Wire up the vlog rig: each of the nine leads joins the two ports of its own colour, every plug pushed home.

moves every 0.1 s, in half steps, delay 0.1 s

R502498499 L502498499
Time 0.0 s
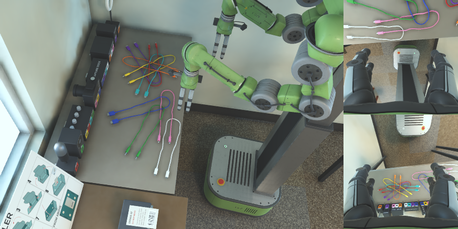C555 R573759530500600500479500402126t518426647i518574647m482574647r482426647e644724522 L535778468500600500521500598126t518574647i518426647m482426647r482574647e603730435

B503499501
B510498502
B519496504
R496502502 L496502502 B529494505
B539492507
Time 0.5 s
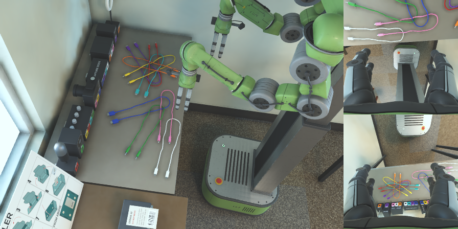C555 R567758531499600500480500402126t518426647i518574647m482574647r482426647e638724525 L530777469500600500520500598126t518574647i518426647m482426647r482574647e597730437

B547491508
B553490510
B556489511
B559489511
B559489511
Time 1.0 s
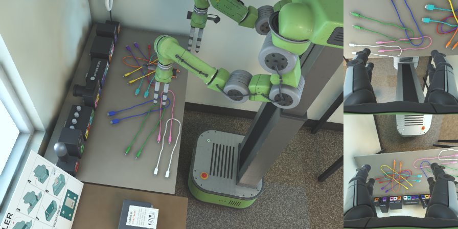C555 R541759539500600500483500401126t518426647i518574647m482574647r482426647e616724533 L506778475500600500517500599126t518574647i518426647m482426647r482574647e578730444

B558489511
B555489511
B550490510
B544491508
B536493507
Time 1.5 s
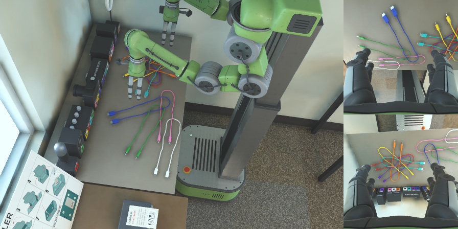C555 R510759546500600500487500401126t518426647i518574647m482574647r482426647e583724544 L477778481500600500513500599126t518574647i518426647m482426647r482574647e548730453

B527494505
B517496503
B508498501
hold
hold
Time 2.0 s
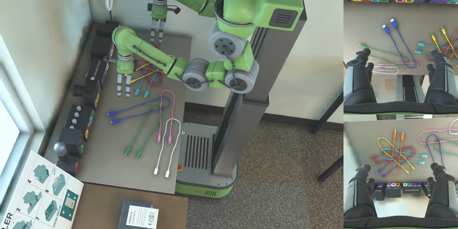C555 R502759548500600500488500401126t518426647i518574647m482574647r482426647e575724547 L470778483500600500512500599126t518574647i518426647m482426647r482574647e541730456

hold
hold
hold
hold
hold
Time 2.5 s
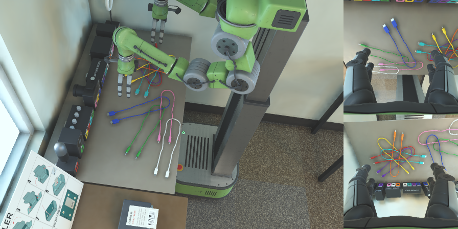C555 R502759548500600500488500401126t518426647i518574647m482574647r482426647e574724547 L470778483500600500512500599126t518574647i518426647m482426647r482574647e540730456

hold
hold
hold
R502502499 L502502499
R500512500e498514501 L500514500e498514501
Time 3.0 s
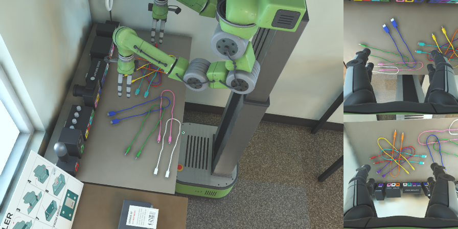C555 R502759548500600500488500401126t518426647i518574647m482574647r482426647e574724547 L470777483500600500512500599126t518574647i518426647m482426647r482574647e541730456

R500528500e500528500 L500528500e500528500
R502542499e500542500 L502542499e500540500
R502550499e500550500 L502550499e502548499
R502554499e500554500 L504554498e500552500
R502550499e500552500 L502550499e500550500
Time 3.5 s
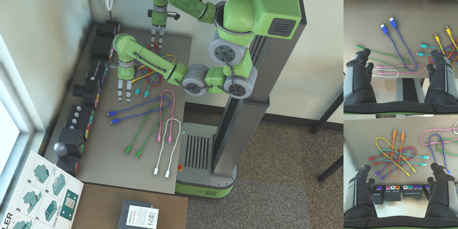C555 R502769548500600500488500401126t518426647i518574647m482574647r482426647e574732547 L470787483500600500512500599126t518574647i518426647m482426647r482574647e541737456

R502548499e500550500 L502548499e500548500
R502546499e500548500 L502546499e500548500
R504546498e500548500 L503546501e500548500
R504544500e500546500 L503544501e500548500
R503546501e500546500 L502544499e500548500
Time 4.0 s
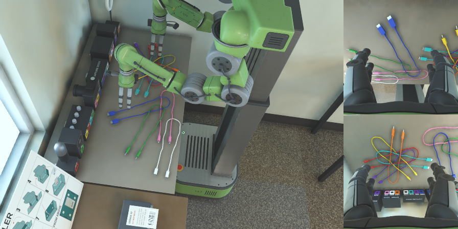C555 R502783548500600500488500401126t518426647i518574647m482574647r482426647e574748547 L470801483500600500512500599126t518574647i518426647m482426647r482574647e541753456

R502544499e500544500 L502544499e500546500
R502538499e500540500 L502538499e500542500
R502524499e497528499 L502524499e497532499
Re498514501 L502510499e497516499
hold
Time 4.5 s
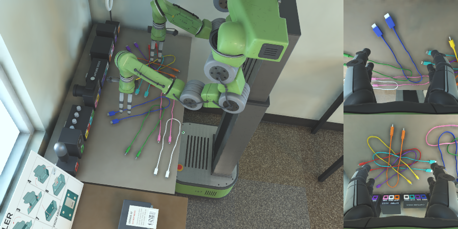C555 R502791548500600500488500401126t518426647i518574647m482574647r482426647e574756547 L470809483500600500512500599126t518574647i518426647m482426647r482574647e540762456

hold
hold
hold
hold
hold
hold
hold
hold
R502500499
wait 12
R488500508t500503500i500497500m500497500r500503500 L501498497500492500500t500497500i500504500m500504500r500496500
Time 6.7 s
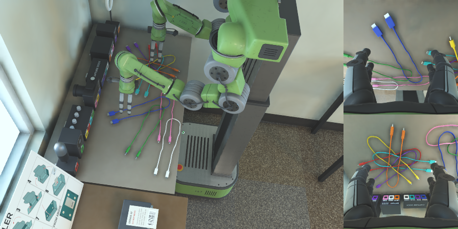C555 R502791548500600500488500401126t518426647i518574647m482574647r482426647e574756547 L470809483500600500512500599126t518574647i518426647m482426647r482574647e540762456

R470500520t500509500i500491500m500491500r500509500 L499498494500482500500t500491500i500509500m500509500r500491500
R440500538t500512500i500488500m500488500r500512500 L496498491500472500500t500488500i500512500m500512500r500488500
R416498553t500510500i500489500m500489500r500511500 L495500489500464500500t500490500i500511500m500511500r500489500
R405498567t500507500i500489500m500489500r500511500 L496500486500454500500t500493500i500511500m500511500r500489500
R411498575t500505500i500489500m500489500r500511500 L495500485500446500500t500494500i500511500m500511500r500489500
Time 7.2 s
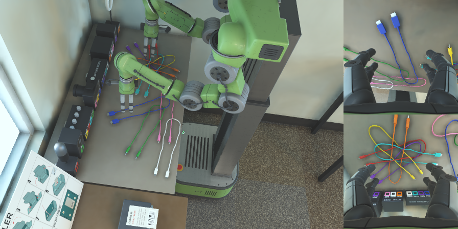C555 R491791555501600500488500401107t518438647i518561647m482561647r482439647e562756548 L469809481500600500494500600107t518562647i518438647m482438647r482562647e540762455

R453498591t500505500i500489500m500489500r500511500 L497498484500442500500t500495500i500511500m500511500r500489500
R501498605t500506500i500489500m500489500r500511500 L497498484500440500500t500494500i500511500m500511500r500489500
R542506613t500507499i500489495m500489495r500511495 L502498484500440500500t500493500i500511495m500511495r500489495
R563516612t500508500i500489491m500489491r500511491 L502498484500438500500t500492500i500511491m500511491r500489491
R572536608t500509499i500488485m500488485r500512485 L500498485498438501500t500491499i500512485m500512485r500488485
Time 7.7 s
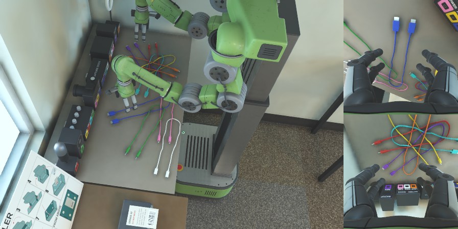C555 R484792582500600499488499401078t518449647i518542645m482542645r482458645e552755555 L468809477500600501441500581077t518551647i518458644m482458644r482542644e540765454

R574554603t500509496i500489488m500489488r500511488 L498500486498438501500t500491495i500511488m500511488r500489488
R572568593t500509492i500489492m500489492r500511492 L500502485500440500500t500491492i500511493m500511493r500489493
R566572578t500509489i500490497m500490497r500510497 L500500485500440500500t500491489i500511498m500511498r500489498
R549570550t500512488i500490499m500490499r500510499 L502498486500438500500t500488488i500511499m500511499r500489499
R531564526t500510492i500495500m500495500r500505500 L504498489500438500500t500490491i500506499m500506499r500494499
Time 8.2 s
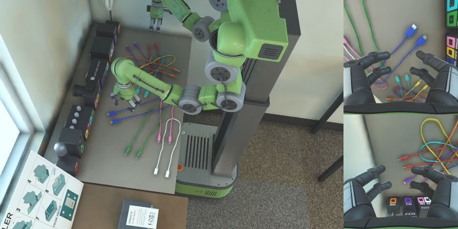C555 R500805604500600499488499401048t518462639i518527631m482527631r482473631e558762557 L467809473500600500410500543048t518537639i518473631m482473631r482527631e539768454

R514550507t500508495i500495500m500495500r500505500 L504500489500440500500t500492496i500505500m500505500r500495500
R504532500t500506499 L502500490500440500500t500494499i500504500m500504500r500496500e499502498
R501514497t500505500 L502500490500438500500t500495500e497502499
Rt500507500e501498497 L503500492500438500500t500493500e501498497
Rt500504499i500497499m500497499r500503499 L503500492500438500500t500494500
